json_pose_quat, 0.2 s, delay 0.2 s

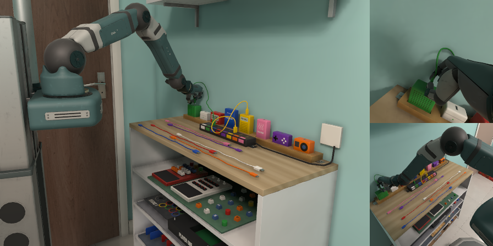R 645 493 94, 20 51 -84, 90 24 36, 2, tips 16 34 106, 18 57 109, 6 45 63. Base. Camera 90 -1000 376, 31 92 -24, 95 -32 1
{"arm": {"position": [0.645, 0.493, 0.094], "rotation": [0.065, -0.551, -0.785, -0.278], "gripper": 0.002, "thumb": [0.016, 0.034, 0.106], "index": [0.018, 0.057, 0.109], "middle": [0.006, 0.045, 0.063]}, "base": [0.000, 0.000, 0.000]}

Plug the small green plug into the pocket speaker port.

{"arm": {"position": [0.644, 0.496, 0.094], "rotation": [0.068, -0.550, -0.784, -0.279], "gripper": 0.000, "thumb": [0.017, 0.046, 0.100], "index": [0.020, 0.045, 0.101]}}
